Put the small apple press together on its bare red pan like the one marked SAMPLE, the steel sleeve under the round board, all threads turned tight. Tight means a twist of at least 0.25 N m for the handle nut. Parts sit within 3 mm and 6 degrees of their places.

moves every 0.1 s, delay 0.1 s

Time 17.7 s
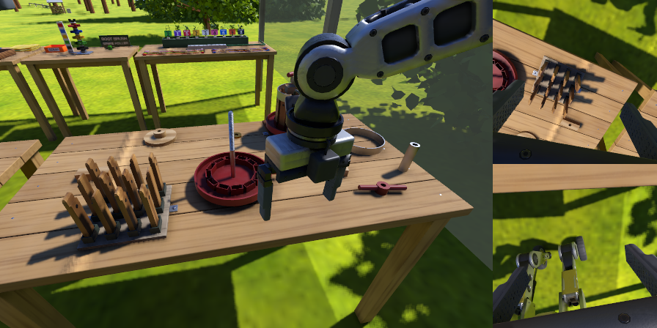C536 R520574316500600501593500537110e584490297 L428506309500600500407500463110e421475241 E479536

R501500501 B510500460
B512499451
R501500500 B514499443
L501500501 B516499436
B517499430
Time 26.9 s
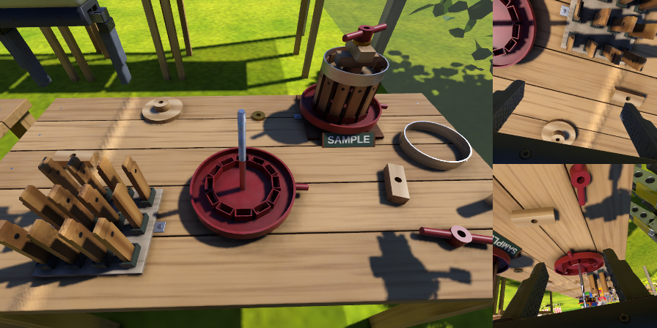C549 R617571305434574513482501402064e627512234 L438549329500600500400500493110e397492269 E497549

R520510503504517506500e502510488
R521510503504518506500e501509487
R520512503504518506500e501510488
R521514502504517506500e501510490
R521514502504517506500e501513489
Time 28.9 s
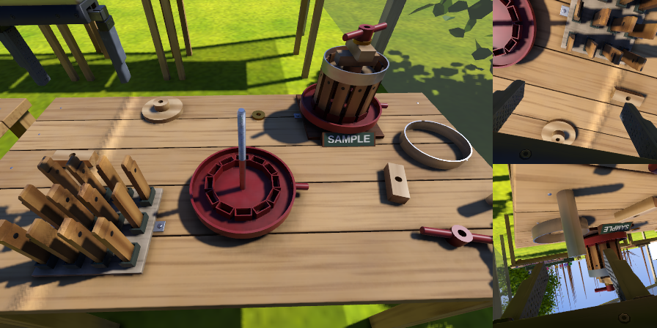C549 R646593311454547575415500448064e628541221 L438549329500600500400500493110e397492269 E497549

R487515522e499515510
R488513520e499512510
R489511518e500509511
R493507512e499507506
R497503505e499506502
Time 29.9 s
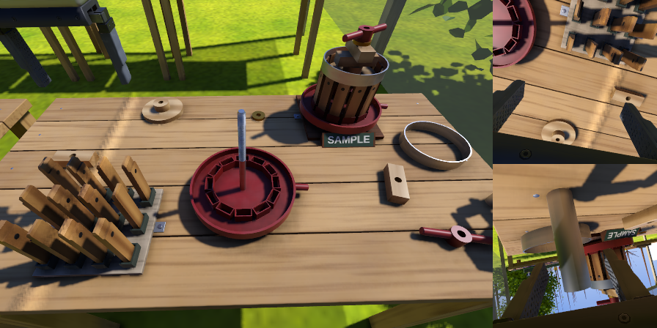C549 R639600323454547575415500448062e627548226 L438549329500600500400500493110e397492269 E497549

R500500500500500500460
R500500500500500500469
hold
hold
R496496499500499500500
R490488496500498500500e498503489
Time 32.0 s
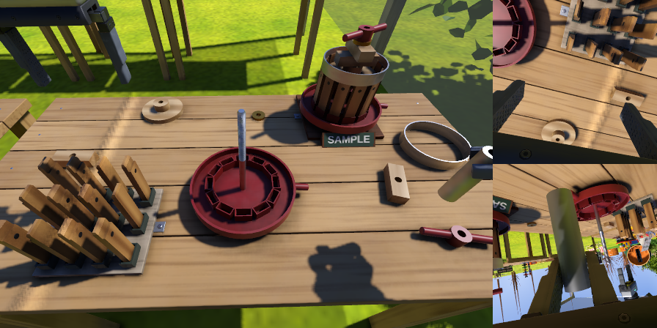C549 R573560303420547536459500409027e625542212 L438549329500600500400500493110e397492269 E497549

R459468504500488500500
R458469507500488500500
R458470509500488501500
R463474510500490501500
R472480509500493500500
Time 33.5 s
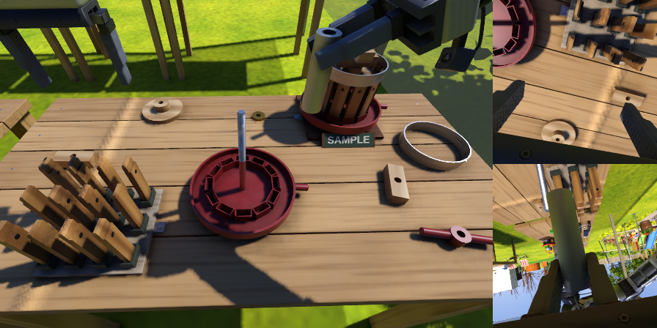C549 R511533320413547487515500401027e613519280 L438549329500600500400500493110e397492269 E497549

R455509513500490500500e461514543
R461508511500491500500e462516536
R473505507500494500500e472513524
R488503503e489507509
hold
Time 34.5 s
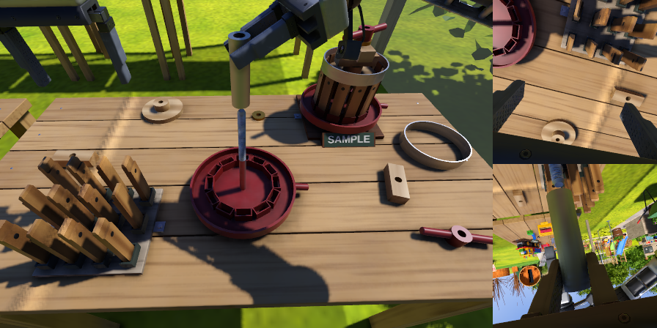C549 R494538325415546474529500404027e597527296 L438549329500600500400500493110e397492269 E497549

R501512500
R500507500
R500503501
hold
hold
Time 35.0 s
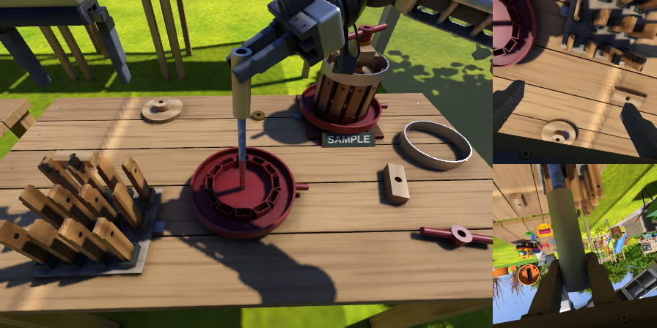C549 R494542324415546474529499404027e598529296 L438549329500600500400500493110e397492269 E497549

R500513501
R500527501
R500536501
R500539501e502515498
R501542501
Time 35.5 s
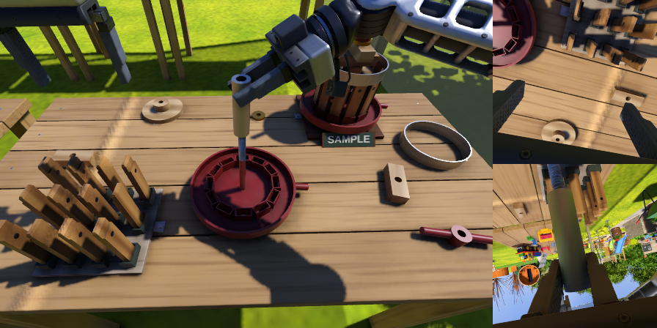C549 R494555324415546474529499404027e598535295 L438549329500600500400500493110e397492269 E497549

R501542501
R501542502
R500542502
R500543502
R501542502e495518499
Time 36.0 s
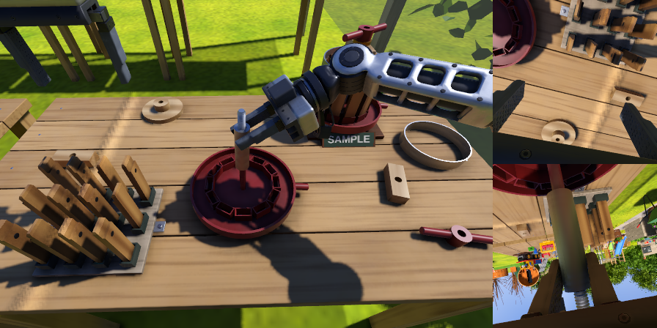C549 R494580324415546474529500404027e597546294 L438549329500600500400500493110e397492269 E497549

R501537502e496513499
R501531502e496512499
R500522502
R500514502
R500507502
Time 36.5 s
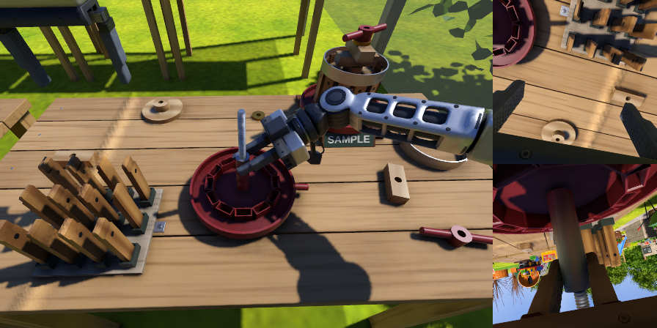C549 R494593324415546474529500404027e595552294 L438549329500600500400500493110e397492269 E497549

hold
hold
hold
R501501502500501500519
hold
hold
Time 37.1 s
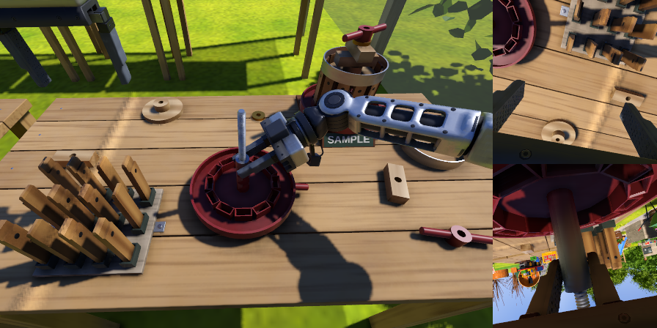C549 R494594325415546475528500404046e595552293 L438549329500600500400500493110e397492269 E497549

hold
R506495501
R518489505
R530483509500500499500
R538478510501499497500
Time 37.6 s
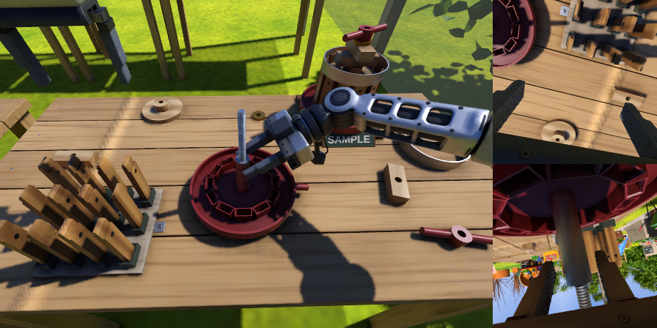C549 R500591326415546475528500404046e599550291 L438549329500600500400500493110e397492269 E497549

R541474509502499494500
R541472507503500491500
R541472505503500489500
R541472505503500489500e514473491
R541472506503500489500
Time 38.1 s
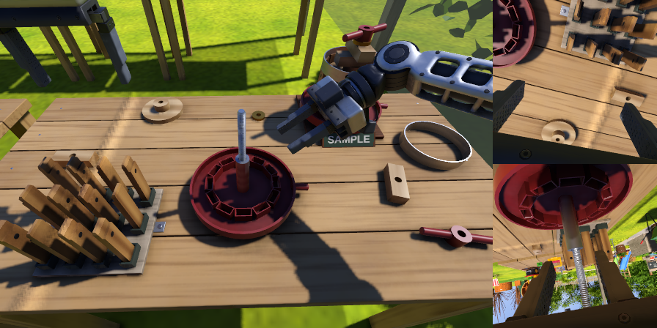C549 R522576330423559477528500404046e609537285 L438549329500600500400500493110e397492269 E497549

R541472506503500489500
R542471506503499488500
R541471506503499488500
R541472506503500489500
R541472506503500489500
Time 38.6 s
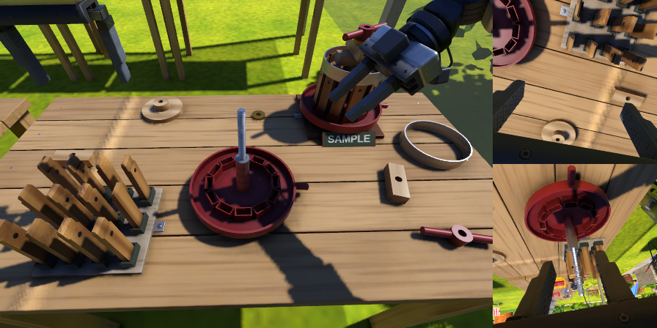C549 R546559334438577482528500404046e613527281 L438548329500600500400500493110e397491269 E497549

R539473506503500489500
R533476505503499490500e500483497
R523484503502499493500
R510493501
hold
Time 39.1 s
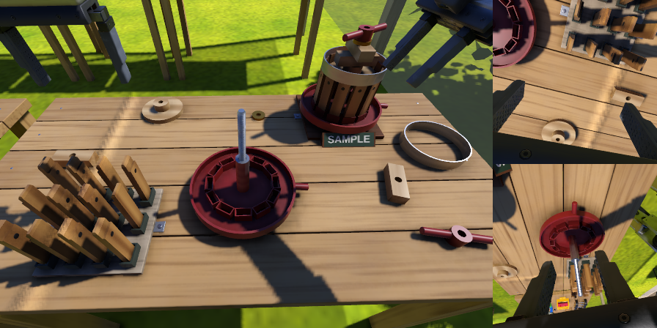C549 R561549336450585485528500404046e613521280 L438549329500600500400500493110e397492269 E497549

hold
hold
R500500500
B496500497
B486500491
B476500485
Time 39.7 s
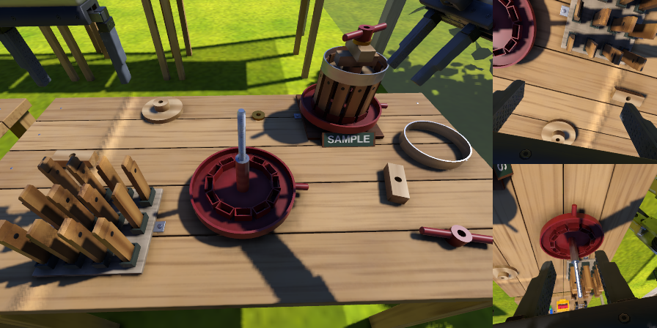C549 R561549336450585485529500404046e614521277 L438549329500600500400500493110e398492268 E497549

B475500484
B486500491
hold
hold
hold
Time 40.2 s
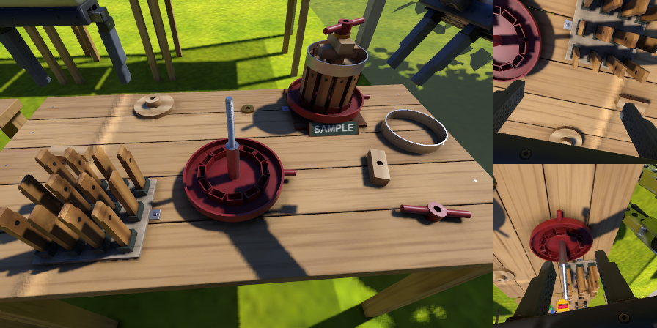C549 R561549336450585485529500404046e613521279 L438549329500600500400500493110e397492269 E497549

hold
hold
hold
hold
hold
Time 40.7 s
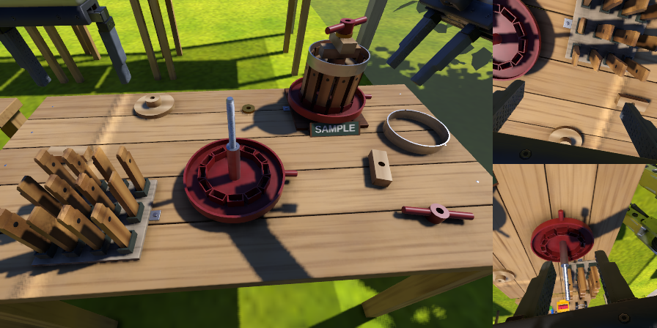C549 R561549336450585485529500404046e613521280 L438549329500600500400500493110e397492269 E497549

L500512499500500500460
L501525498500500500460
L501533497500500500460e492517505
L501532497500500500460e491519505
L500524497500500500462e494513504
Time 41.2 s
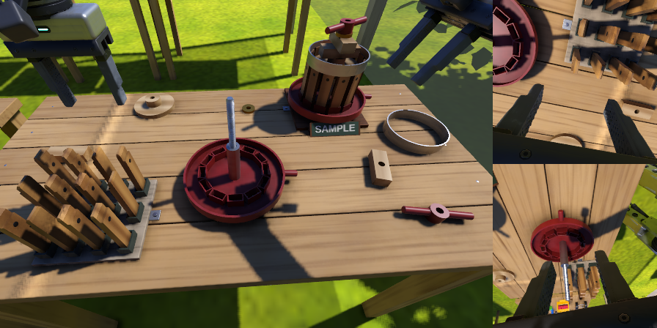C549 R561549336450585485529500404046e613521280 L438562328500600500400500493032e394498271 E497549

L501516499e498506502
L501520498e498506502
L501529497e498510504
L500532497e498511505
L500529497e498510504
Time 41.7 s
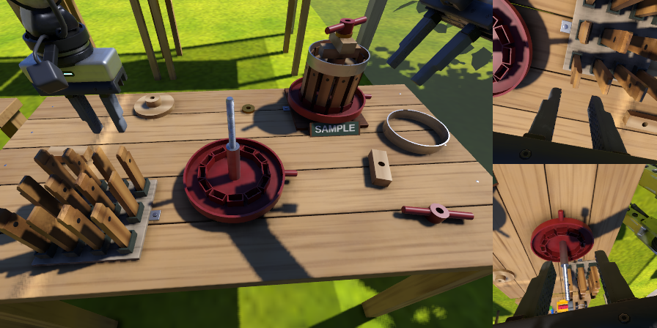C549 R561549336450585485529500404046e613521280 L439576326500600500400500493032e393502273 E497549

L501517498
hold
hold
hold
L500512499e496511502
L500525498e495519505
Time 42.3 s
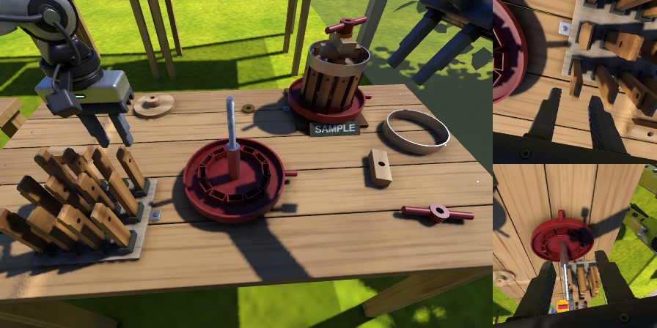C549 R561549336450585485529500404046e613521280 L439580326500600500400500493032e392506274 E497549

L500530498e498517506
L500527499e500511505
L500517500
L500507501
L500502500
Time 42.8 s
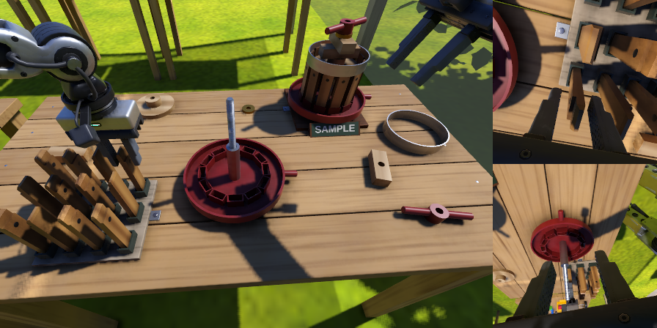C549 R561549336450585485529500404046e613521280 L439592326500600500400500493032e392512277 E497549

hold
hold
L500499500500500500468
hold
hold
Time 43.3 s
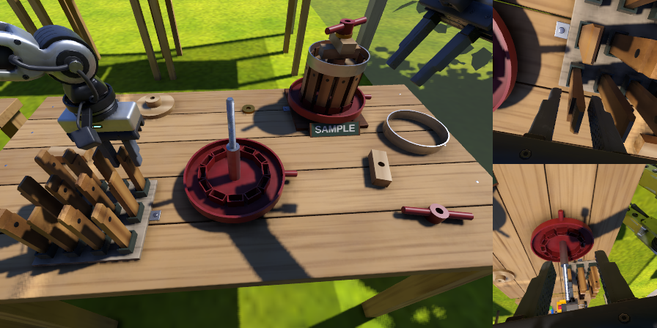C549 R561549336450585485529500404046e613521280 L439592325500600500400500493011e392512277 E497549

hold
L500498500
L500489500
L502479500
L509471501
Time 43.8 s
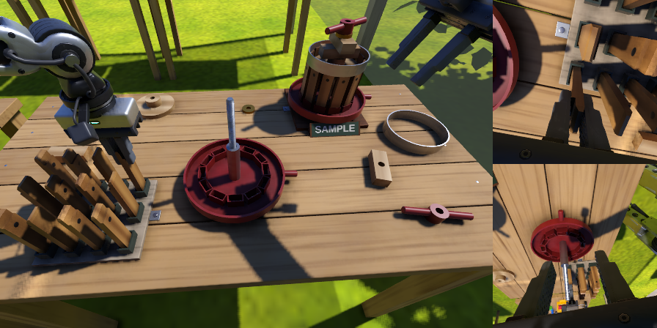C549 R561549336450585485529500404046e613521280 L439586325500600500400500493011e392510276 E497549

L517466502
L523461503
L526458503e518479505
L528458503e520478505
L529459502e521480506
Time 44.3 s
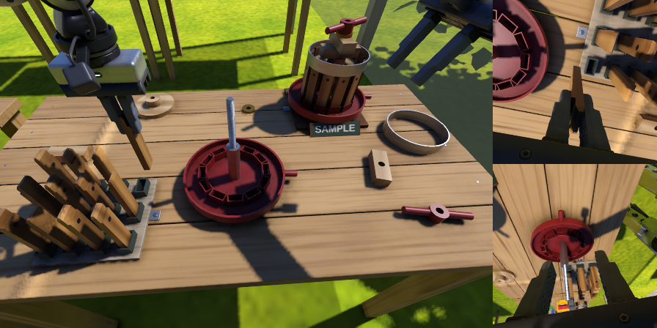C549 R561549336450585485529500404046e613521280 L451566327500600500400500493011e399500278 E497549

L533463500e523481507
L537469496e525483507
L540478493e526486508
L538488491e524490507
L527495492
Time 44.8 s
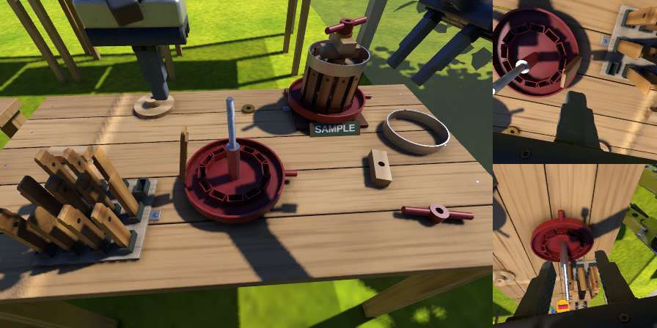C549 R561549336450585485529500404046e613521280 L470552325500600500400500493000e413492282 E497549

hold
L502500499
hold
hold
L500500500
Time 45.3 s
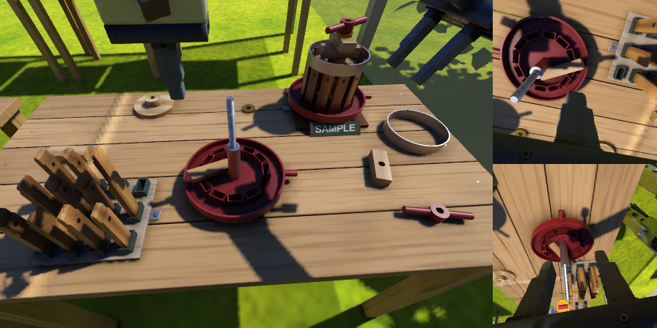C549 R561549336450585485529500404046e613521280 L474551324500600500400500493000e415491282 E497549

hold
hold
L499505499499493499540
L499510499498486498540
L499512499497482497540
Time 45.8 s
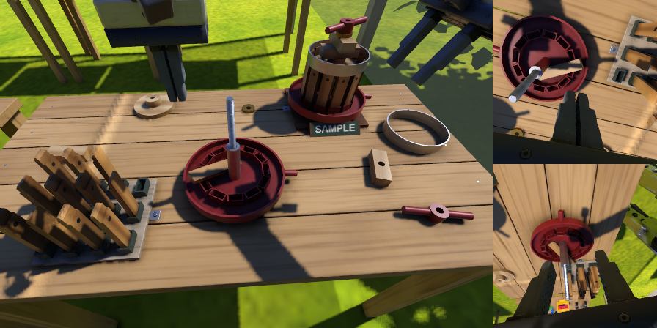C549 R561549336450585485529500404046e613521280 L473554323502600498402501480042e414492283 E497549

L499512498496482497500
L499512498496482497500
L499512498497481498500
L499513499497481498500e497501499
L499513499497482497500e496501499
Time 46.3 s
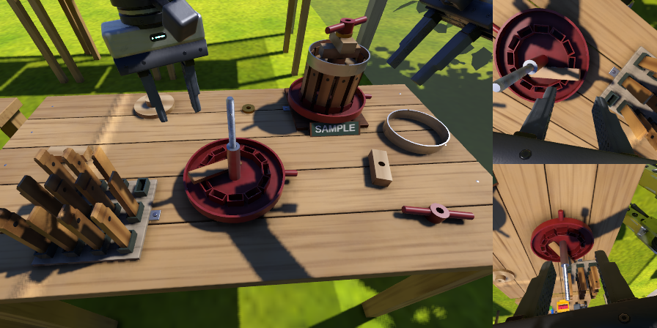C549 R561549336450585485529500404046e613521280 L473560322508600494413503450042e412494283 E497549

L499512499497482497500
L499512498497482497500
L499512499497482496500
L499512499498482496500
L499512500499481496500
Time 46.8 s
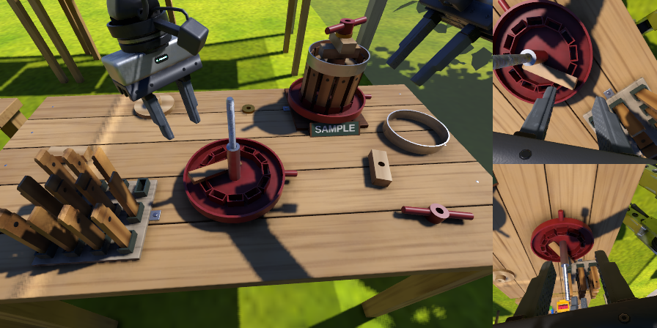C549 R561549336450585485529500404046e613521280 L472567322517598493435505424042e408496282 E497549

L499512500500482496500
L500511500500484496500e495500496
L500509500499487497500
L500508500499488497500
L499508500500487497500
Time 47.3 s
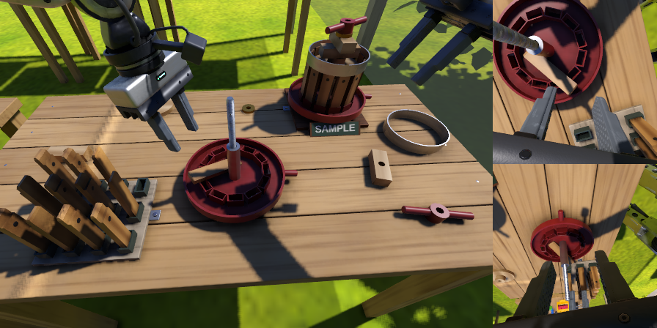C549 R561549336450585485529500404046e613521280 L472572322524597498460508409042e405497280 E497549

L499510500500485496500
L499511500500483496500
L499512500499482496500e491507497
L499512500500482496500e490510498
L499512501501482496500e488511497
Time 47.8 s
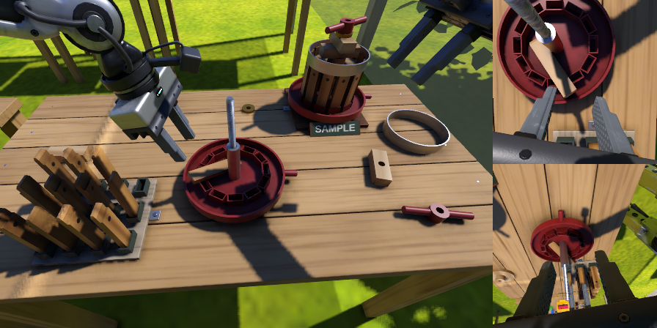C549 R561549336450585485529500404046e613521280 L472579322531595507495509401042e401500279 E497549

L498512501502481496500e490509497
L498512501502481496500e490510497
L498512501502482496500e490513498
L498512501502482496500e491513498
L498512501502481496500e493513499
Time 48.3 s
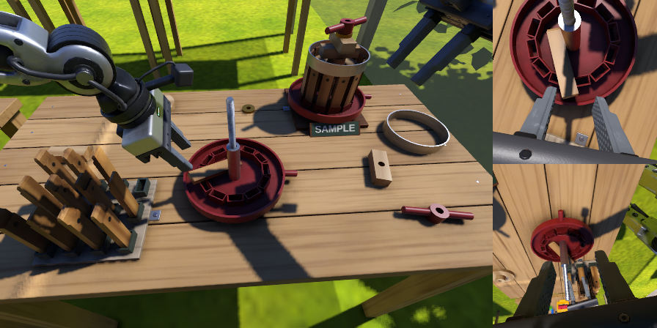C549 R561549336450585485529500404046e613521280 L471585322533592521526512404042e395506277 E497549

L498512501502481497500e493514500
L498512501502481497500
L498512501502482496500e496513501
L498510501502484496500e494517500
L498506501502490498500e495513500
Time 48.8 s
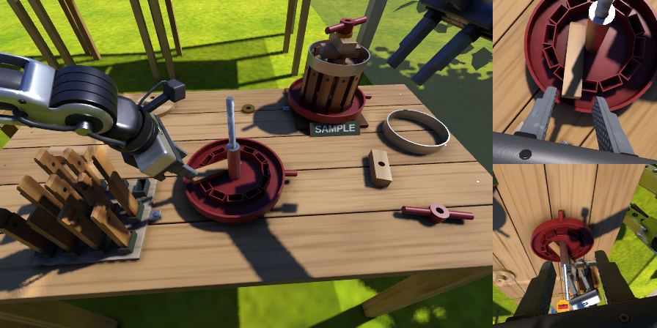C549 R561549336450585485529500404046e613521280 L470591323530589536558513420042e392513277 E497549

hold
L500500501500499500500
hold
L500501501
L502508502
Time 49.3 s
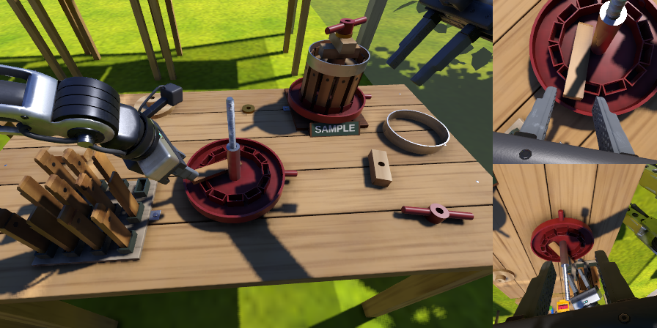C549 R561549336450585485529500404046e613521280 L470592323529588536560513421042e392515278 E497549

L505515504500500501500
L506519506
L506518507
L505517507
L505515506
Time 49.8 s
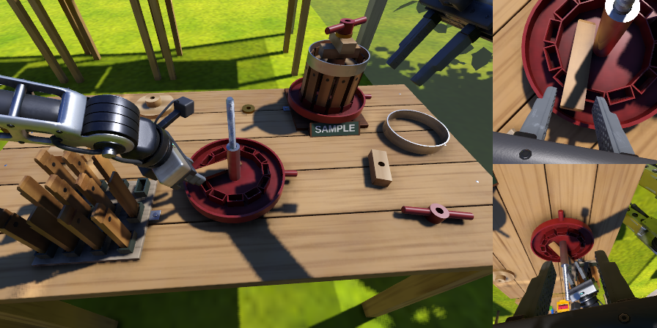C549 R561549336450585485529500404046e613521280 L472601326528589536560513421042e396520283 E497549

L504510504
L502505502
hold
hold
L500499500500500500460
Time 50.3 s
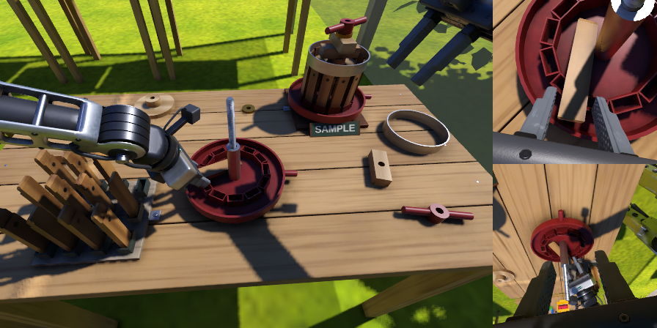C549 R561549336450585485529500404046e613521280 L473604327528589536560513421042e398522284 E497549

L500499500500500500460
L500500500500500500466
hold
R498500500501499500486 L499499501
R490499501504494500500 L496492502e498491497
R480498502508489501500 L493483502500500499500
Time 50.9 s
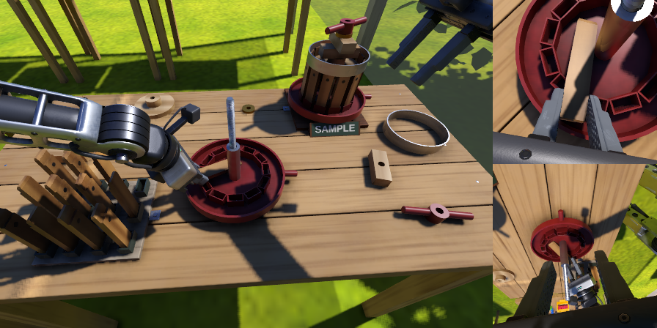C549 R559549336450586485532502405032e613521280 L473602328528589536560513421027e397521284 E497549

R475497503510486501500 L491477501502501495500
R473497503511485501500 L491473500505503491500
R472496503512485501500 L491469499507504487500
R473497503512485501500 L491466498507504485500
R474497503511485501500 L490465499508505484500e472500462
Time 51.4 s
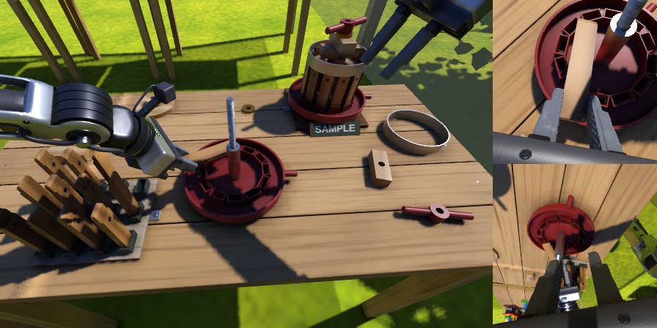C549 R547547338452587489554520418032e608520285 L468589328543580541558511419027e385519270 E497549

R473497503511485502500 L490466500508505484500e477502464
R472496503511485503500 L492470500507505483500e481507468
R472496503510485504500 L494473501506505483500
R472497503509485506500 L494474502507505483500
R472497503509486507500 L494475503507505483500
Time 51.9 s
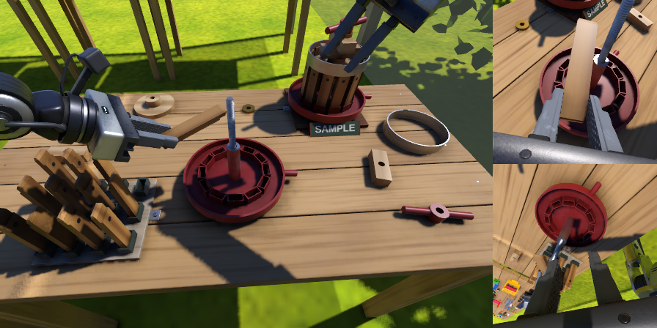C549 R532545339450586492573537442032e602521291 L464572328568557546553505415027e375524254 E497549

R472495502509486507500 L494475503507505483500
R472496502509485507500e487500510 L494475502507505483500
R471496503509485507500 L494475502507505484500
R472496502509485507500 L495477502506504485500
R472496502508485508500 L497485501504502490500
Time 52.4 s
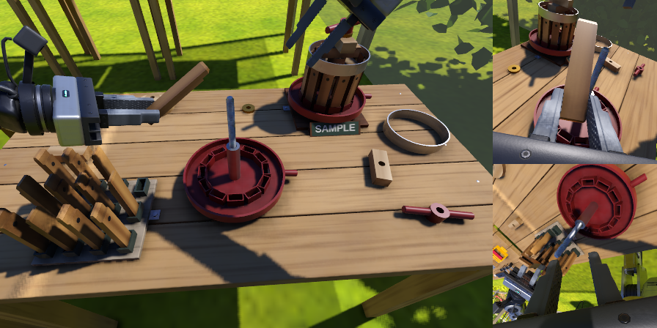C549 R515543341441580491579556475032e595522297 L460558329586525544546500411027e372535246 E497549

R472496501507485509500 L499494500
R471495501505485510500
R471495501504485510500
R472495501504485511500
R472495500504485511500
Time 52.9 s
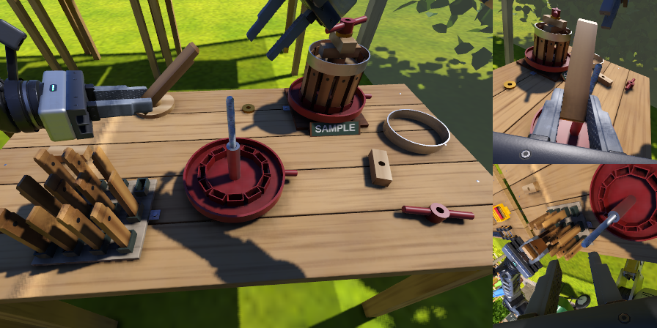C549 R499540341431569480571571503032e584526303 L460556329587522544545500411027e372535245 E497549

R472495500503485511500e474504510
R472495500503486511500
R473496500504486510500
R476496500503487509500
R486497500502492506500
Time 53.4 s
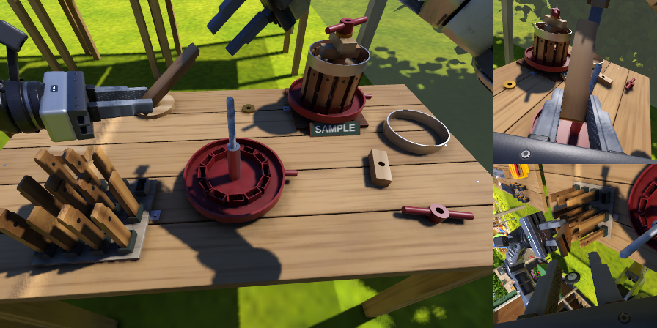C549 R485538341426557464552582524032e568529308 L460556329587522544545500411027e372535245 E497549

hold
R500500500
R500500500
R498501499
R491507496499499499500
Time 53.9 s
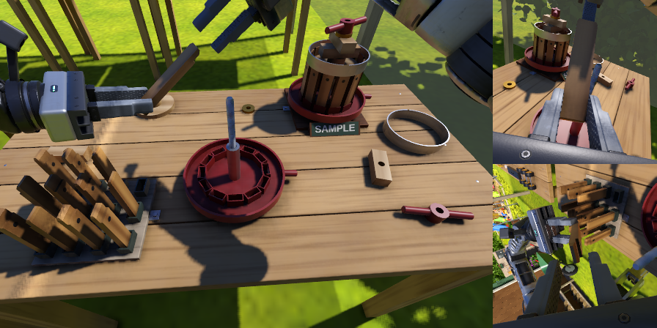C549 R483538341426556463550583526032e567529308 L460556329587522544545500411027e372535245 E497549

R482514493499499498500
R477518490
R478517489
R486511493
R494504497
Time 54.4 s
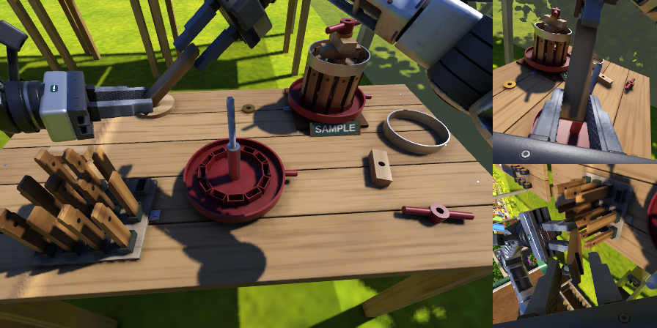C549 R474545336428557461551582525032e563533308 L460556329587522544545500411027e372535245 E497549

hold
hold
R501500500500500500468
hold
R500500500
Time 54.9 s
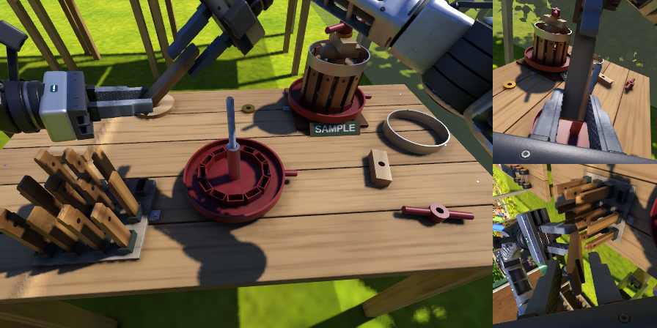C549 R473545336427557462551582525015e563533308 L460556329587522544545500411027e372535245 E497549

hold
L500500500501501500521
hold
L501500500
hold
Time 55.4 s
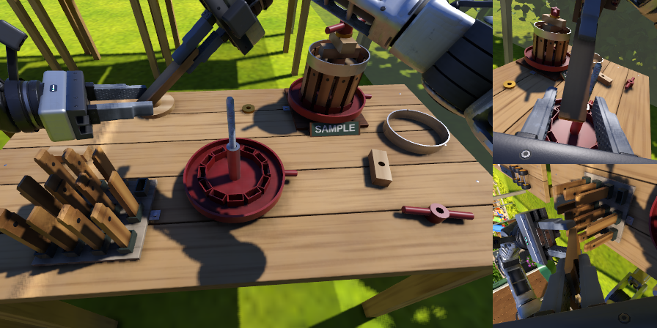C549 R473545336427557462551582525011e563533308 L460556329587522544545500411048e372536246 E497549

R501500501 L498499499
R508496505501500499500 L487497493
R515492510502499497500 L476495488499499500500
R518494515504499492500 L478499488496496504500
R518500519507498487500 L486505492494492508500
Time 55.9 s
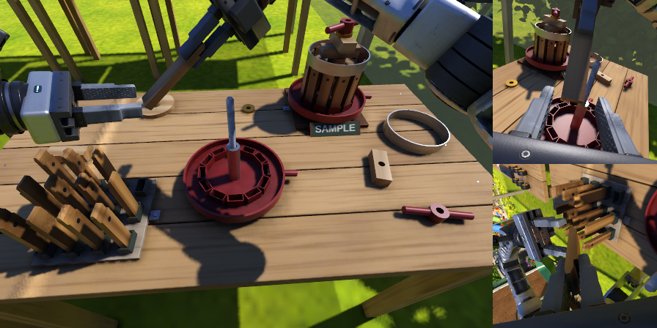C549 R479543340431562463555578528011e562529309 L452555325586525545547499412048e370534238 E497549

R519504521509498484500 L492507496492490510500
R520504520509498484500 L494508497491489510500
R521503515509498484500 L495508498491488511500
R522502510509498484500e494480498 L495509498491488511500
R523502505510498484500e504482497 L495509498491487511500
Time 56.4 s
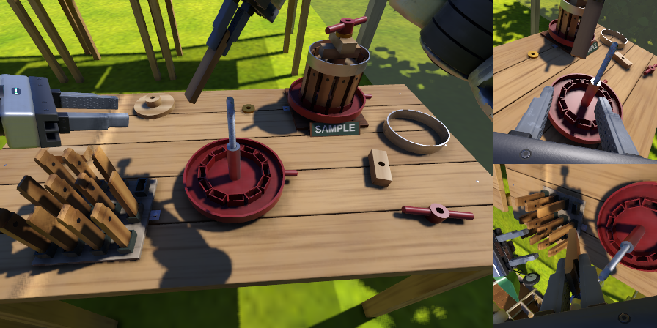C549 R490545349454585473574553542011e555518308 L449560323568548555564497423048e370531234 E497549

R523502499510498484500e512486497 L495509497491487511500
R524502493509498485500e518488497 L494509497491487511500
R524502489509497485500 L494509497490488511500
R523502489509497485500 L495509497489488509500
R519504491509498485500 L495508496488488507500
